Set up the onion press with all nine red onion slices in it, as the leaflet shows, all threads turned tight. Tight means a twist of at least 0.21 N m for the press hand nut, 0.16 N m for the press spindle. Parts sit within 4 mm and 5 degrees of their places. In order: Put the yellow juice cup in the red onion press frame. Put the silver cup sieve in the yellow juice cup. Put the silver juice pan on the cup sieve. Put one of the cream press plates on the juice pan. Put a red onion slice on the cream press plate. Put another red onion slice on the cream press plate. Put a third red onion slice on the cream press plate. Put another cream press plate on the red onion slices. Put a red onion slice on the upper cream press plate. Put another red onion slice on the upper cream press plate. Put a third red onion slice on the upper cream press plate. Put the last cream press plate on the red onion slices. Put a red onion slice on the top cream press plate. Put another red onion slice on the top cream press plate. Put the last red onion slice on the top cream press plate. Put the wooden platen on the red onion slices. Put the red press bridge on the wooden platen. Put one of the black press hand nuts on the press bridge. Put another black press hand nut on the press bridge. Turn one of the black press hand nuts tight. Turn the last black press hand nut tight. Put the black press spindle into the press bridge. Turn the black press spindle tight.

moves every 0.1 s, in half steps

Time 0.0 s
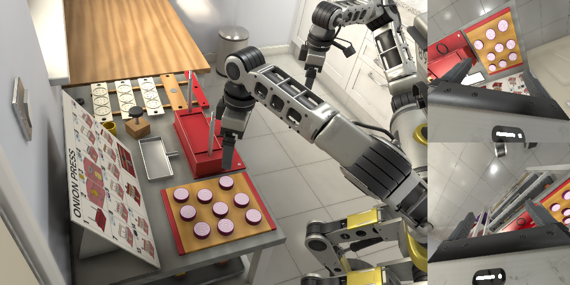C542 R577645474500600500472500404110e633603517 L517640397500600500472500404110e568599347

hold
R500496500 L500496500
R500484500e500484500 L500484500e500484500
R500470500e500468500 L500470500e500468500
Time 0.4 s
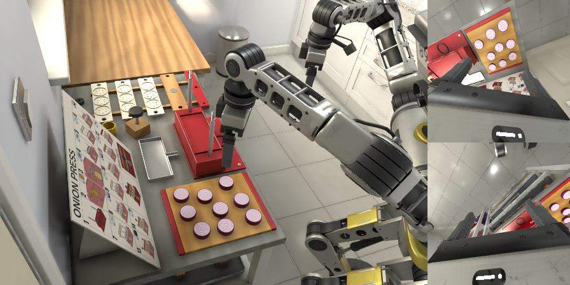C542 R576643474500600500472500404110e633602517 L517639397500600500472500404110e568598347

R500458500e500460500 L500458500e500460500
R500450500e500458498 L500450500e501458504
R500452500e500458498 L500452500e501458504
R500458500e500460500 L500456500e500460502
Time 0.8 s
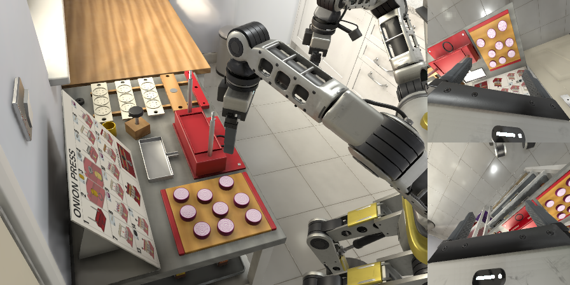C542 R577632474500600500472500404110e633592517 L517627397500600500472500404110e568589348

R500462500e500460500 L500462500e500460500
R500462500e500460500 L500464500e500460498
R500462500e500460500 L500462500e500460498
R500460500e500460500 L500460500e500460500
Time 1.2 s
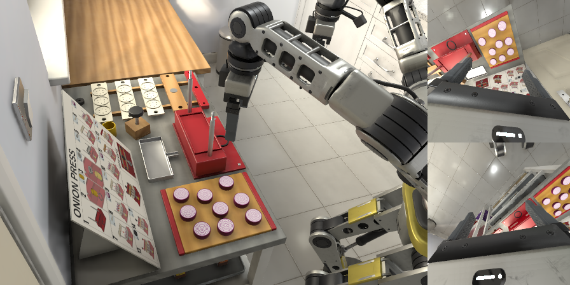C542 R576623474500600500472500404110e633583517 L517618397500600500472500404110e568580348

R500460500e500460500 L500460500e500460500
R500464500e500462502 L500464500e500462498
R500474500e501464504 L500474500e499464494
hold
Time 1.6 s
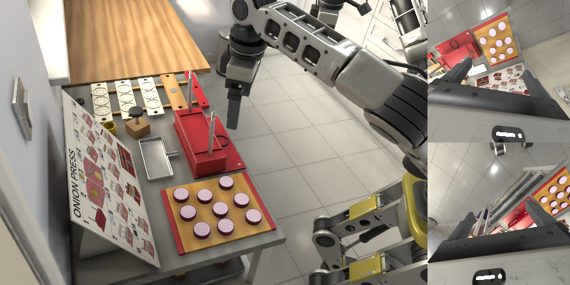C542 R577616474500600500472500404110e632575517 L517611397500600500472500404110e568571347

hold
hold
hold
hold
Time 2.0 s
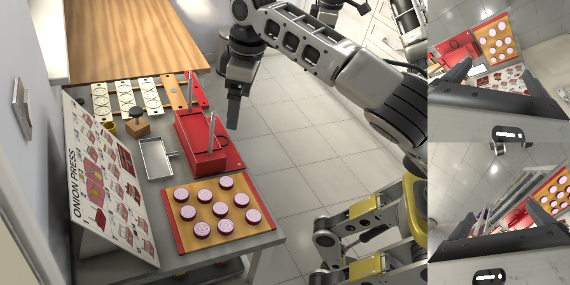C542 R576616474500600500472500404110e633574517 L517612397500600500472500404110e568571347

hold
B500500495
B500500485
B500500473
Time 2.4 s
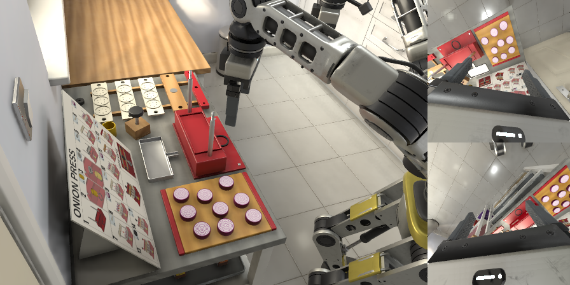C542 R578616475500600500470500405110e635574518 L517612399500600500470500405110e567571349

R502500502 L501498504 B500500463
B500500453
B500500444
B500500437
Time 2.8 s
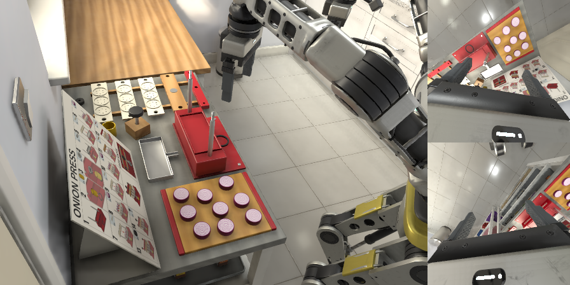C542 R591616486500600500455500411110e651574519 L518612422500600500455500411110e559571362

L500500502 B500500432
B500500427
B500500424
R502500502 B500500424
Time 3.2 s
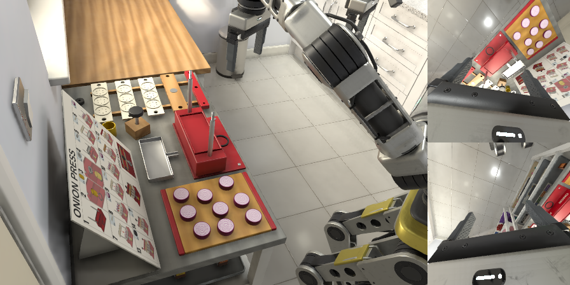C542 R611616498500600500436500423110e676574516 L525612452500600500436500423110e552571383

B500500425
R500498500 B500500428
B500500432
B500500439
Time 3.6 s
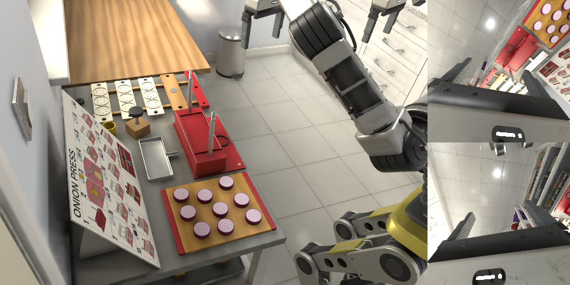C542 R632616505500600500421500439110e700574508 L538612478500600500421500439110e549571406

B500500446
B500500455
B500500465
R498500498 L498500498 B500500475
